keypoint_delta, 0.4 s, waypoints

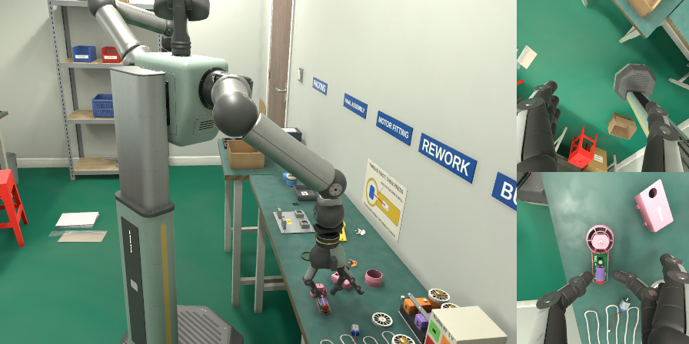R 204 676 915, 6 100 1, 98 -6 18, 28, tips 0 -24 145, 23 87 141, 0 22 146, -23 90 139. L -389 352 1909, 0 100 0, 71 0 -71, 126, tips 0 76 145, 23 -74 147, 0 -74 147, -23 -74 147. Base. Camera 727, 1 35 94, 100 -4 0

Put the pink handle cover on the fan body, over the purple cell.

R513483513495501470498500541t500492500i500515489m500509500r500508494 L500500500 B500500500
